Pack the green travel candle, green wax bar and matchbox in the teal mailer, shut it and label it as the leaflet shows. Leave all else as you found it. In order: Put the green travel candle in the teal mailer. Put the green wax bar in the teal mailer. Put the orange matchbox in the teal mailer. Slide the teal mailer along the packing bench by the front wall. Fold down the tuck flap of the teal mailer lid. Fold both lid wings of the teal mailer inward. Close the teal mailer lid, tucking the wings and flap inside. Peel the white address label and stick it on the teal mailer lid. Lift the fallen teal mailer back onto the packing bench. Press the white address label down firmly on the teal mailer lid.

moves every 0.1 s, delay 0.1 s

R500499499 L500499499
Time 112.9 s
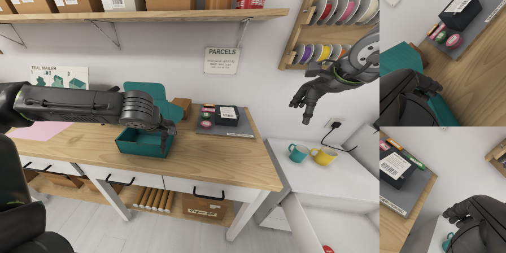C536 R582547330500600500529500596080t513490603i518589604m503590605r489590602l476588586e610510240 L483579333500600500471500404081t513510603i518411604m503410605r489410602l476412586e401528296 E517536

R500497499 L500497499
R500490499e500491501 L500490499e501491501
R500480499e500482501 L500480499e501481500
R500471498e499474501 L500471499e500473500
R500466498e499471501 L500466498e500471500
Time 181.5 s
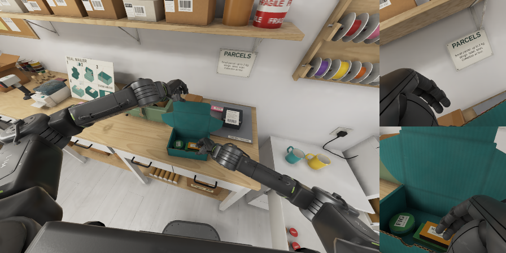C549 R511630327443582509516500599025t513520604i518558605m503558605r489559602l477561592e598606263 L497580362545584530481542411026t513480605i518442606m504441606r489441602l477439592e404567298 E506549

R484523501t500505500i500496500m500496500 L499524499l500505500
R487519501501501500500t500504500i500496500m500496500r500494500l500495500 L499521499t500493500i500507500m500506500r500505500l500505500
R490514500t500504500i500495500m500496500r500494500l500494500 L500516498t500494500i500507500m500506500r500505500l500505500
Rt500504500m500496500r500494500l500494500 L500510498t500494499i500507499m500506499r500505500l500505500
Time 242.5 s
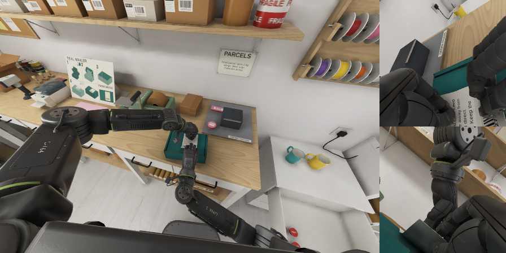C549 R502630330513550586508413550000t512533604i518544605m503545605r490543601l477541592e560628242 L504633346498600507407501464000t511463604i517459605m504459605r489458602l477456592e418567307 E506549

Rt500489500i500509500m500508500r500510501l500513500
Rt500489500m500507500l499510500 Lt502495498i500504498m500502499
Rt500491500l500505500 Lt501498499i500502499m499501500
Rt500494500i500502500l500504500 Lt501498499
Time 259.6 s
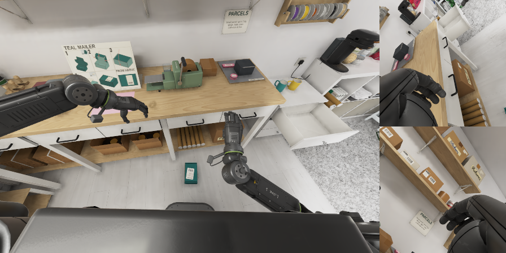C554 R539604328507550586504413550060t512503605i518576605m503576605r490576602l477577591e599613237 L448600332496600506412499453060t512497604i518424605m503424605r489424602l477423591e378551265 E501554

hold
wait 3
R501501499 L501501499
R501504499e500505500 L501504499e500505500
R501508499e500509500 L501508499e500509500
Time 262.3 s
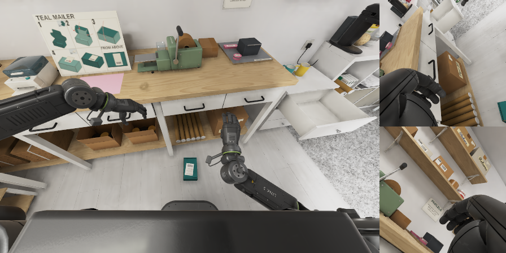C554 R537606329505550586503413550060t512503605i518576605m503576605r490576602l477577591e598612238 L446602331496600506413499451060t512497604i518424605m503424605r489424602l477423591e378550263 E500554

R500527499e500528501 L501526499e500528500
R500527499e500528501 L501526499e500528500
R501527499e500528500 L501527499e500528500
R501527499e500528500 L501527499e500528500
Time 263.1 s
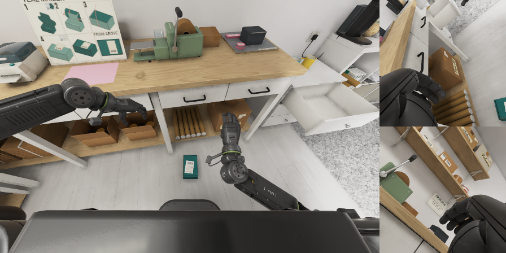C554 R537605329505550586503413550060t512503605i518576605m503576605r490576602l477577591e598612238 L446602331496600506413499451060t512497604i518424605m503424605r489424602l477423591e378550263 E500554

R501528499e500528500 L501527499e500528501
R501528499e500529500 L501528499e500528501
R501529499e500529500 L500528499e500529500
R500528499e500529501 L500528499e500529500
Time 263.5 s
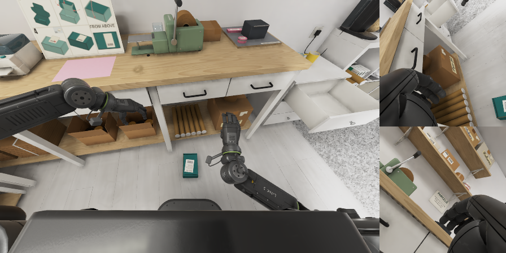C554 R537605328505550586503413550060t512503605i518576605m503576605r490576602l477577591e598612238 L446602331496600506413499451060t512497604i518424605m503424605r489424602l477423591e378550263 E500554

R500528499e500529501 L500527499e500529500
R500527499e500529501 L501527499e500529501
R501529499e500529500 L501528499e500529501
R501529499e500529500 L501529499e500529501
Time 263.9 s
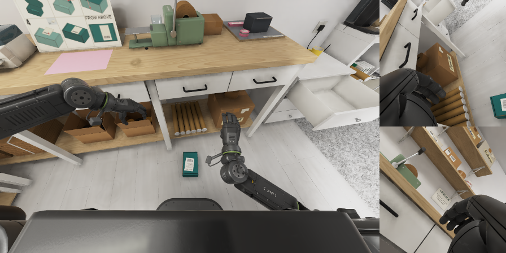C554 R537605328505550586503413550060t512503605i518576605m503576605r490576602l477577591e599613239 L446602331496600506413499451060t512497604i518424605m503424605r489424602l477423591e378551263 E500554

R501529500e500529500 L500529499e500529501
R500528500e500529500 L500528500e500529500
R500527500e500529501 L500527500e500528500
R500527499e500529500 L500527499e500529501
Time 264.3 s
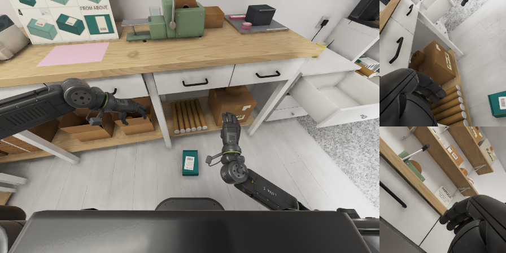C554 R537605329505550586503413550060t512503605i518576605m503576605r490576602l477577591e599612238 L446602331496600506413499451060t512497604i518424605m503424605r489424602l477423591e378550263 E500554

R501528499e500529500 L501528499e500529500
R501527499e500529500 L501527499e500529500
R501525499e500529501 L501525499e500528500
R500521499e500527502 L500521499e500526500
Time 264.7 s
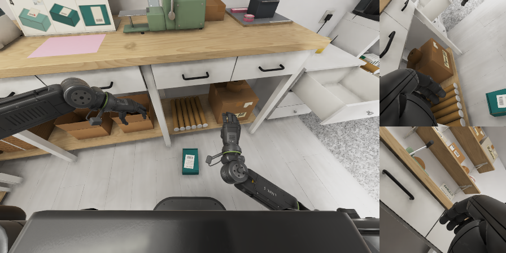C554 R537605329505550586503413550060t512503605i518576605m503576605r490576602l477577591e599612239 L446602331496600506413499451060t512497604i518424605m503424605r489424602l477423591e378550263 E500554

R500517499e500522502 L500517499e500521500
R500512499e500516502 L500512500e500515500
R500508499
hold
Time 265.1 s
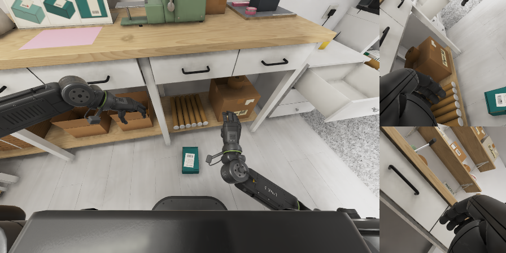C554 R537603328505550586503413550060t512503605i518576605m503576605r490576602l477577591e599613239 L446600331496600506413500451060t512497604i518424605m503424605r489424602l477423591e378550263 E500554

hold
L500501499
hold
R501500500
L501500499
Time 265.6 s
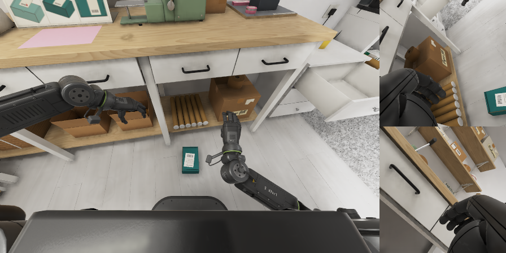C554 R537604328505550586503413550060t512503605i518576605m503576605r490576602l477577591e599613239 L446600331496600506413499451060t512497604i518424605m503424605r489424602l477423591e378550263 E500554

hold
R500501499 L501500499
R500503499e500504500 L500503499e500504500
R500507499e500508500 L500507499e500508500
R501512499e500513500 L500512499e500513500
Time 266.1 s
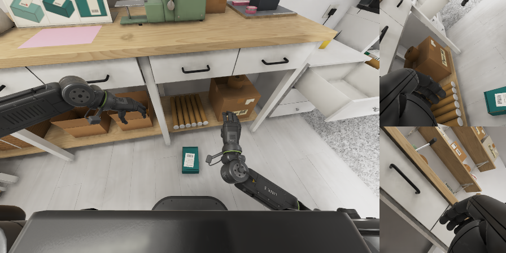C554 R537604329505550586503413550060t512503605i518576605m503576605r490576602l477577591e599613239 L446600331496600506413499451060t512497604i518424605m503424605r489424602l477423591e378551263 E500554

R501516500e500517500 L500516500e500517501
R501521500e500522500 L501521500e500522501
R500525500e500526500 L501525500e500526501
R500530499e500528500 L501530499e500529500
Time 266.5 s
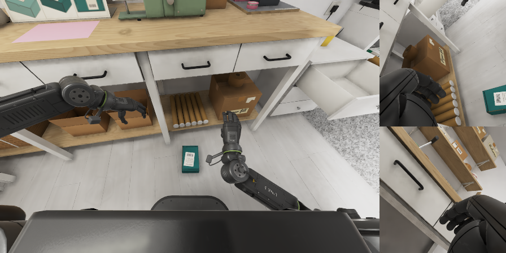C554 R537604329505550586503413550060t512503605i518576605m503576605r490576602l477577591e599613239 L446600331496600506413499451060t512497604i518424605m503424605r489424602l477423591e378551263 E500554

R500534499e500529499 L500533499e500530500
R500534499e500529498 L500533499e500530500
R500531499e500529499 L500531499e500529500
R500530499e500529499 L500530499e500529500
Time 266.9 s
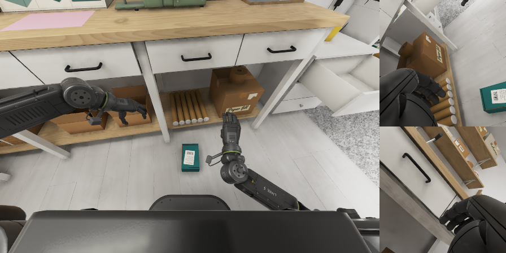C554 R537605329505550587503413550060t512503605i518576605m503576605r490576602l477577591e599612239 L446602331496600506413499451060t512497604i518424605m503424605r489424602l477423591e378550263 E500554

R501529499e500529500 L501529499e500529501
R501530500e500529500 L501529500e500530501
R501528500e500529500 L501527500e500529501
R500528500e500529500 L500528500e500529500
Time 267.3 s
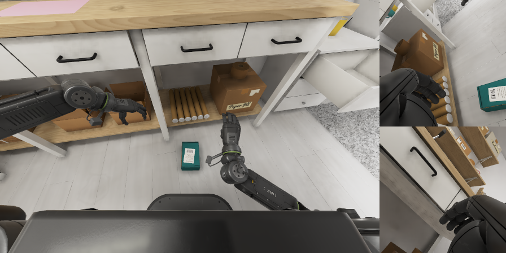C554 R537605329505550586503413550060t512503605i518576605m503576605r490576602l477577591e599612239 L446602331496600506413499451060t512497604i518424605m503424605r489424602l477423591e378550263 E500554

R500527499e500529500 L500527499e500529500
R500529499e500529500 L500528499e500529500
R500528499e500529500 L500528499e500529500
R500528500e500529500 L500528500e500529500
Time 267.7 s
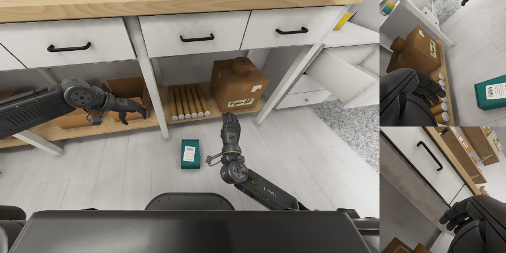C554 R537605329505550587503413550060t512503605i518576605m503576605r490576602l477577591e598612239 L446602331496600506413499451060t512497604i518424605m503424605r489424602l477423591e378550263 E500554

R500529500e500529500 L500529500e500529501
R500528500e500529500 L501528500e500529501
R501528499e500529500 L501528499e500528500
R501529499e500529500 L501528499e500529500
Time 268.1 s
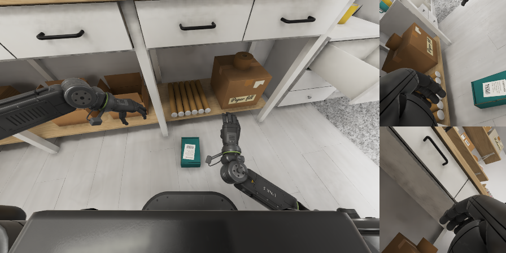C554 R537606329505550586503413550060t512503605i518576605m503576605r490576602l477577591e598614239 L446602331496600506413499451060t512497604i518424605m503424605r489424602l477423591e378551264 E500554

R501529499e500529500 L500528499e500529500
R500528500e500529501 L500528499e500529500
R500529500e500529500 L500529500e500529500
R500528500e500529501 L500528500e500529500
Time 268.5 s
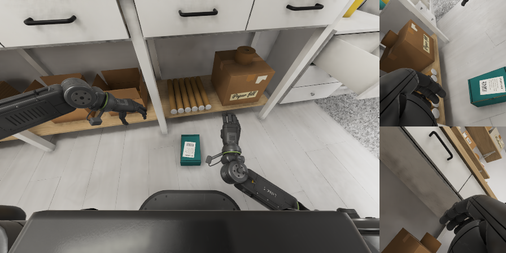C554 R537605329505550586503413550060t512503605i518576605m503576605r490576602l477577591e598612238 L446602331496600506413499451060t512497604i518424605m503424605r489424602l477423591e378550264 E500554

R500529499e500529500 L500529500e500529500
R500527499e500529500 L500527499e500529500
R500528499e500529500 L500527499e500529500
R500528500e500529500 L501527499e500529500
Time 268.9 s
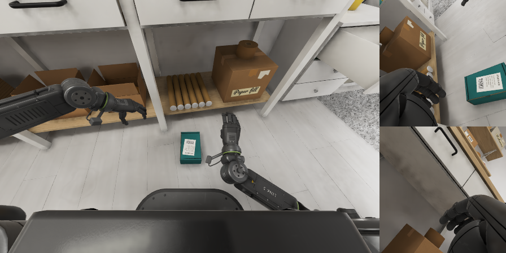C554 R537605329505550586503413550060t512503605i518576605m503576605r490576602l477577591e598612239 L446602331496600506413499451060t512497604i518424605m503424605r489424602l477423591e378550264 E500554

R500528500e500529500 L501528500e500529501
R500529500e500529500 L501529500e500529501
R501528499e500529500 L500528500e500529500
R501529499e500529500 L500529500e500529500
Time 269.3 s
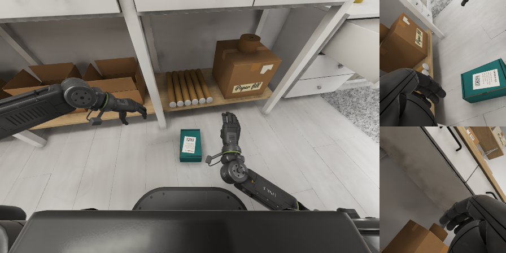C554 R537605329505550587503413550060t512503605i518576605m503576605r490576602l477577591e598612239 L446602331496600506413499451060t512497604i518424605m503424605r489424602l477423591e378550264 E500554

R501529499e500529500 L500529499e500529500
R500529500e500529500 L500528499e500529500
R500528500e500529501 L500528499e500529500
R500527500e500529501 L500527500e500529500
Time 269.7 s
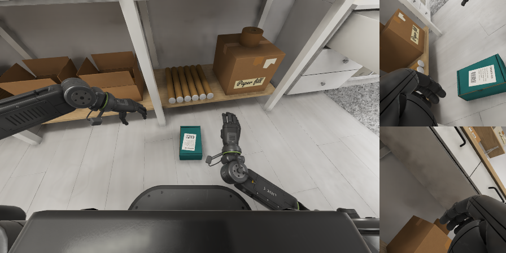C554 R537605329505550586503413550060t512503605i518576605m503576605r490576602l477577591e598612239 L446602331496600506413499451060t512497604i518424605m503424605r489424602l477423591e378550264 E500554

R500525500e500529502 L500525500e500528500
R500522500e500528502 L500521500e500527500
R500517500e500523502 L500517500e500522500
R500512499e500516501 L500512500e500515500
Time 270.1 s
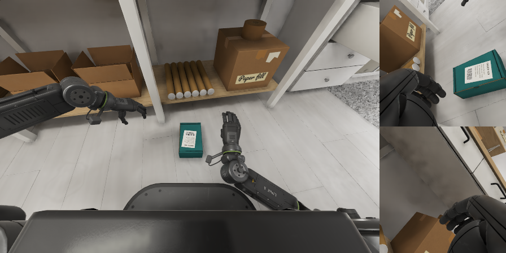C554 R537604329505550586503413550060t512503605i518576605m503576605r490576602l477577591e598612239 L446601331496600506413499451060t512497604i518424605m503424605r489424602l477423591e378550263 E500554

R500507499 Le500508500
hold
hold
L501501499
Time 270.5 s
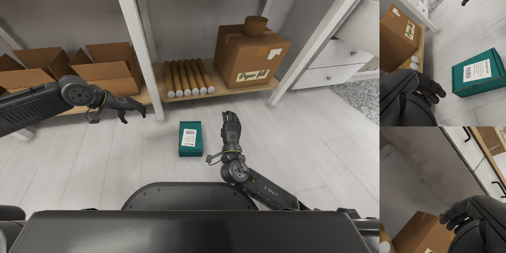C554 R537603328505550586503413550060t512503605i518576605m503576605r490576602l477577591e598613239 L446600331496600506413499451060t512497604i518424605m503424605r489424602l477423591e378550263 E500554

hold
hold
hold
R500503502498499502500t500499500i500501500m500501500r500502500l500501499 L502504501499498498500t500501500m500499500r500499500
R500507503496498504500t500493500i500507500m500507500r500507500l500506497 L504508503498495497500t500506500i500494500m500494500r500493500l500495498
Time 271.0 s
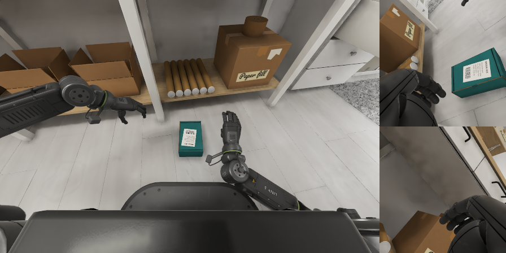C554 R537604328505550586503413550060t512503605i518576605m503576605r490576602l477577591e598613239 L446600331496600506413499451060t512497604i518424605m503424605r489424602l477423591e378551264 E500554

R500510505494497505500t500491500m500510500r500509500l500508496 L506511504497493495500t500510500i500493500m500490500r500491500l500493497
R500512505492497506500r500508500l499508496 L507513505497491494500r500492500l500493497
R500516507489496507500i500504500 L510518506496488492500i500495500
R500520510486495510500 L513524508495485490500r500498500
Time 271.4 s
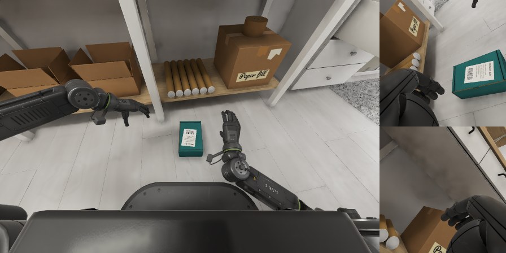C554 R537607330500556583506417556078t512494604i518583605m503585605r490585602l477582589e599613240 L448604332501600503417502445078t512507604i518417605m503415605r489415602l477416588e378551265 E500554

R500525512484493512500 L515529510494483488500
R500527513483493513500 L516531511493481486500
R500529513482492513500 L517532511493480486500
R500529514482492513500 L517533511493480486500
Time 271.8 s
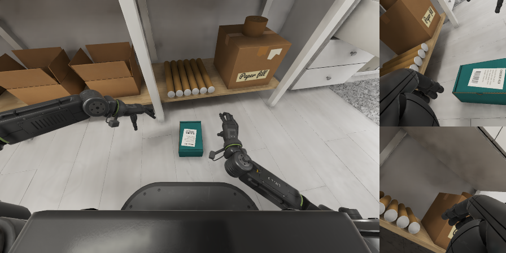C554 R536615333487568572511429569079t512493604i518585605m503586605r490586602l477582589e601611242 L453613335514599497429508430080t512507604i518414605m503414605r489414602l477415587e380555268 E500554

R500529514482492514500e512488516 L517533511493480486500
R500529514481492514500 L518533511493480485500
R500529514481492514500 L517533511493479485500
R500529514481492514500 L518534510493479485500
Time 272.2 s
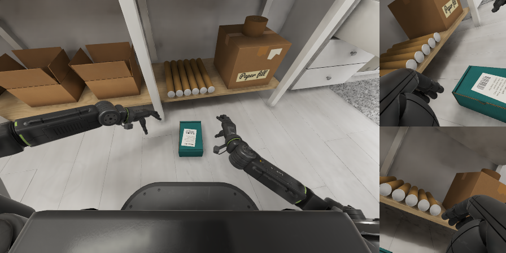C554 R536624337472577558514444581079t512493604i518585605m503586605r490586602l477582589e604608246 L458622338528596494445510417080t512507604i518414605m503414605r489414602l477415587e382560272 E500554

R500529514481493514500 L517534510493479486500
R500529514482493514500 L517534510493480486500
R500529515482493513500 L518533511493480486500
R500530515482492513500 L518533510493480486500
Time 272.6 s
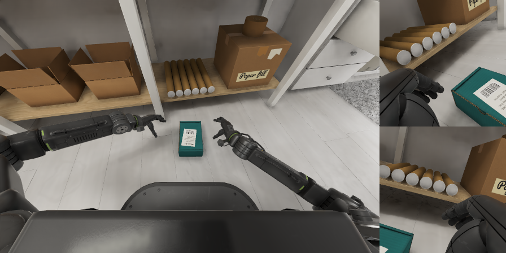C554 R535635341454581536513466593079t512493604i518585605m503586605r490586602l477582589e607605251 L465633342546589494469510406080t512507604i518414605m503414605r489414602l477415587e386568275 E500554

R500529515482492513500 L517533511493479486500
R501528514482493513500 L516532510493480486500
R501522511486495511500 L512527508495483489500
R501516508490496508500 L509520506496487492500
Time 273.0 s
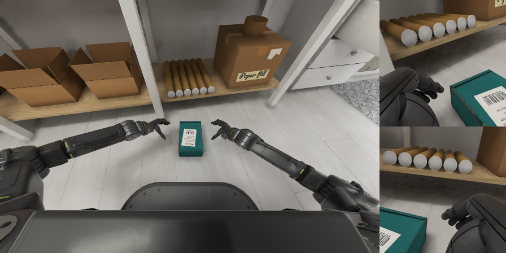C554 R534644345441579516508487599079t512493604i518585605m503586605r490586602l477583589e608600260 L471643345559581498490505401080t512507604i518414605m503414605r489414602l477415587e391582274 E500554

R501511506493497505500 L506514504498491494500
R500509505494498504500 L505511503498493495500
R500508505494498504500 L505510503498494496500
R500508504495498504500 L505509502498494496500
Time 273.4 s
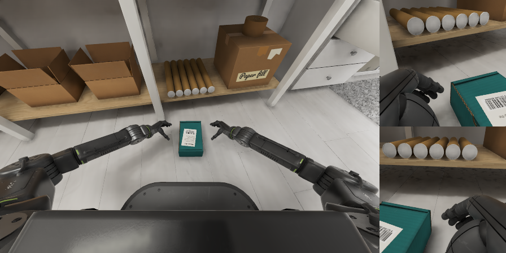C554 R534648347436576508506495600079t512493604i518585605m503586605r490586602l477582589e608597265 L473648346564577501500502400080t512507604i518414605m503414605r489414602l477415587e395590272 E500554

L503506502
hold
hold
R500500500
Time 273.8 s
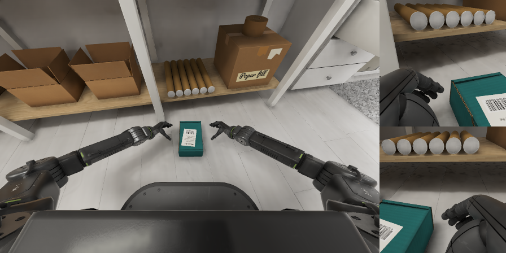C554 R534650348433574503504500600079t512493604i518585605m503586605r490586602l477582589e608595268 L474650347567574503505500400080t512507604i518414605m503414605r489414602l477415587e397593271 E500554

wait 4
R499499500 L501499500
R499498500 L501499501
hold
hold
hold
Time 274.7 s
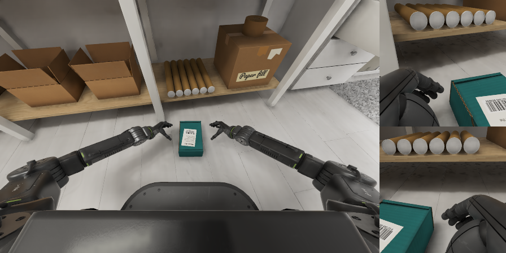C554 R534650348433574503504500600079t512493604i518585605m503586605r490586602l477583589e608595269 L474650347567574503505500400080t512507604i518414605m503414605r489414602l477415587e397594271 E500554

hold
R496510500 L504510499
R491521500 L509520499
R486531499 L513531499
R485535499 L515534500
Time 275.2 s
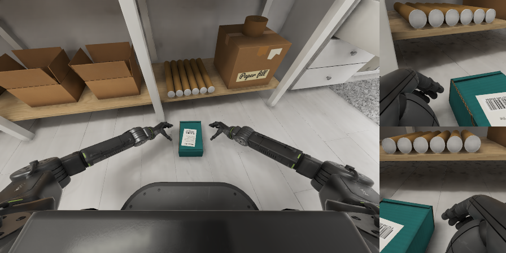C554 R533651348433574503504500600079t512493604i518585605m503586605r490586602l477583589e607596269 L475651348567574503505500400080t512507604i518414605m503414605r489414602l477415587e399595271 E500554

R485533499 L514533500500499500500
R485529500 L514529499
R486521499 L513521499
R487513500 L513513499
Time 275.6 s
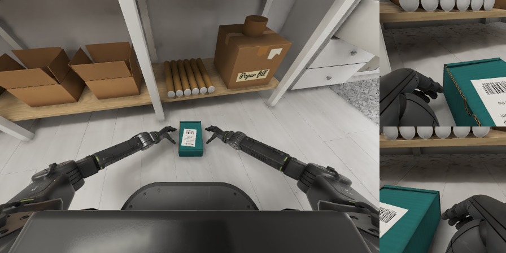C554 R528663348433574503504500600079t512493604i518585605m503586605r490586602l477583589e600602269 L480663347567574503505500400080t512507604i518414605m503414605r489414602l477415587e405602272 E500554

R489507500 L511507500e510506502
R490503500 L510503500
R491501500 L508501500
R492500500 L507500500
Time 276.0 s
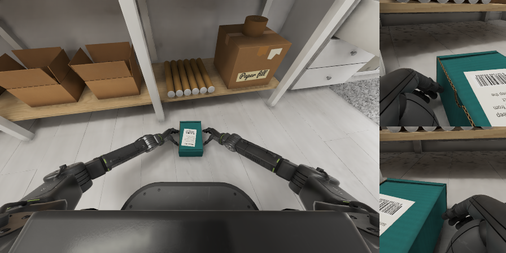C554 R524666348433574503504500600079t512493604i518585605m503586605r490586602l477582589e596605270 L484667347567574504506500400080t512507604i518414605m503414605r489414602l477415587e409605272 E500554

L506499500t501500500
R496500499500499500500
R497500499t503500500 Lt503499500
Lt504499501i502501500
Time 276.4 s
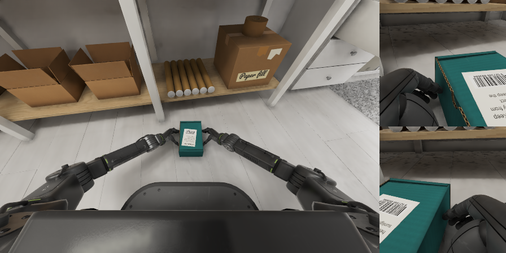C554 R523666348433574503504500600080t510493604i517586605m503586605r490586602l477583589e595606270 L485667348567574504506500400081t510508604i516414605m503414605r489414602l477415587e410605272 E500554

Lt505499501
Rt504500500
R497499500i502499500 Lt506498501i503501500
R497496500t505500501 L504496499t507498501
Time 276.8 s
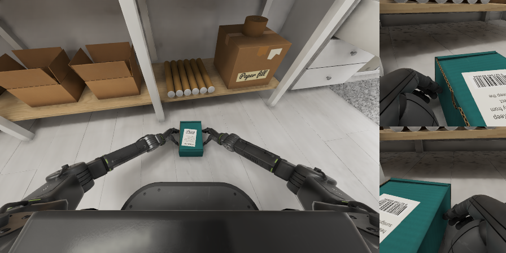C554 R523666348433574503504500600080t510493604i517586605m503586605r490586602l477583589e595606270 L485666348567574504506500400081t510508604i516414605m503414605r489414602l477415587e410605272 E500554

R497492500e502497502 L504492499i503502501
R497487499t506501501i503499500e504496502 L503487500t507498501i503502501
R497483499e505495501 L503484500t508498501
R497480499t508501500i504498501e506495500 L503480500i504503501
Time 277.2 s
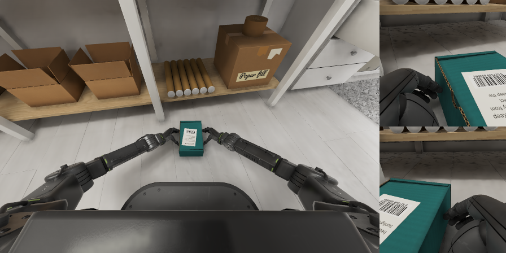C555 R523665348433575503504500600080t510493604i516586605m503586605r490586602l477583588e596605270 L485665347567575504506500400081t510507604i516413605m503414605r489414602l477415587e409605272 E500554

R496477500e507494501 L503477500t508498501
R497475500t508500500e507493501 L504474500t508498501
R497475500e507493501 L504475499t509498501
R496481500t508501501e504495501 L504481499i503503501
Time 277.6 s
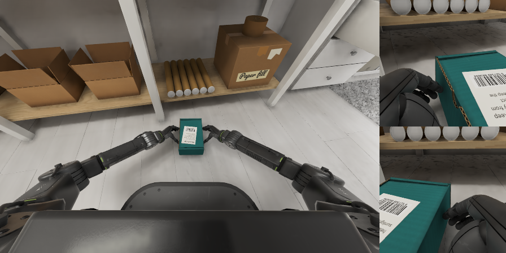C555 R523659348434575503504500600080t511493604i517586605m503586605r490586602l477583588e599603270 L485659347566575504506500400081t511507604i517414605m503414605r489414602l477415587e407603272 E500554

R496488499t509501500i504497501e502498501
Re500500501 Li503503501
Rt510502500
L504498500t509497501i503503501
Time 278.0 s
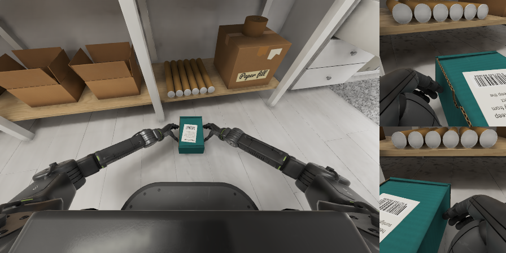C555 R523655347434575502504500600080t511492604i517586605m503586605r490586602l477583588e600602270 L485655347566575504506500400081t512508604i517414605m503414605r489414602l477415587e405601272 E500554

Rt510504501
Li503504501 B499500500
Lt510497501 B490500500
Ri503496501 B477500500
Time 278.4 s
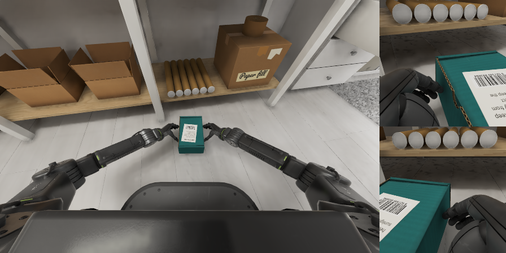C555 R523654347434575502504500600080t512493603i518587605m503586605r490586602l477584588e601602270 L484654347566575504506500400081t512508604i518414605m503414605r489414602l477415587e405601272 E500554

Lt510496501 B467500500
B469500500
R495499500t510504501 B482500500
Ri503495502 Lt510495501
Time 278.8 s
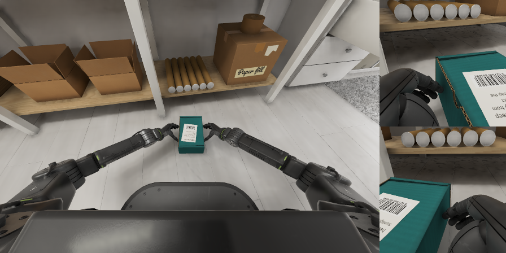C554 R523654348434575503504500600080t512493603i518586605m503586605r490586602l477584588e601602271 L484654348566575504506500400081t512508604i518414605m503414605r489414602l477415587e405601274 E500554

hold
Rt511504501
Lt511494502i503504502
hold
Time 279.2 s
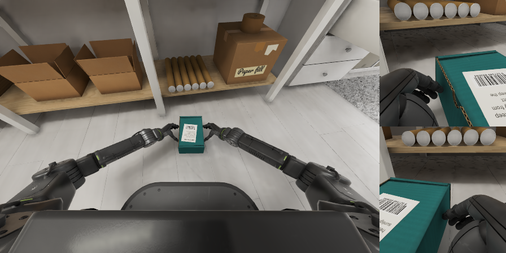C555 R523654348434575502503500600080t512492603i518586605m503586605r490586602l477584588e600602270 L484654347566575504506500400081t512508604i518414605m503414605r489414602l477415587e405601272 E500554

hold
hold
Lt505496501i501502501m500501500
Lt502493502i500504501m500502500
Lt501488502i500506501m500503500
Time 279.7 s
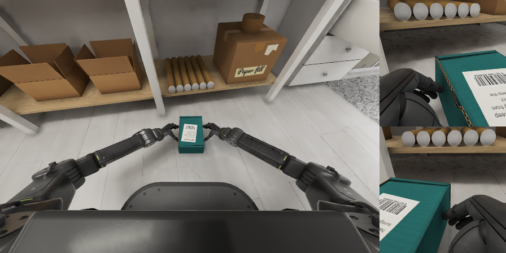C555 R523654348434575502503500600080t512492604i518586605m503586605r490586602l477584588e600602270 L484654347566575504506500400081t512507604i518414605m503414605r489414602l477415587e405601273 E500554

Rt509504501i503496501 Lt503490502
Lt504494502i502502501m500501500
Lt505499501i503500500m500499500
R496497500t507504500i503498500 L504497499t506501501i503499500
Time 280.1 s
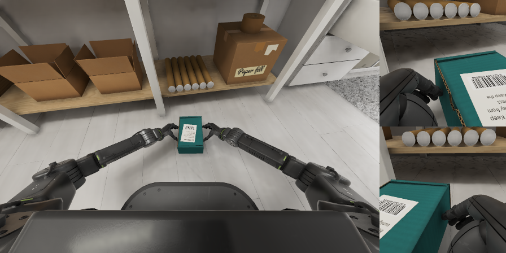C555 R523654347433575502504500600080t514492604i518584606m503586605r490586602l477584588e600602270 L485654347566575504506500400072t507502605i515418606m503417605r489414602l477415587e405601272 E500554

R496492499t506504500i503499499e498494500 L504492499t506502500i503498500m500498500e502494500
R496484499t505504500i503499499e498486500 L504484499t506502500e502486500
R496477499i503501499e498479500 L504477499t506503500e502479500
R496477500i503502498e497479501 L504477499i503499500e502479500
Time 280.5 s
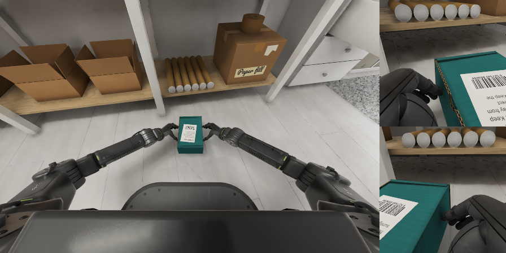C555 R523654347433575503504500600078t514493604i518583606m503586605r490586602l477584588e600601270 L485654347566575504506500400073t506502605i515417606m503416605r489414602l477415587e405600272 E500554

R497483500t504503501i503504498e498486501 L504483499
Ri503504497e498493501 L504491499i503499500
Rt504502501
Ri502501499
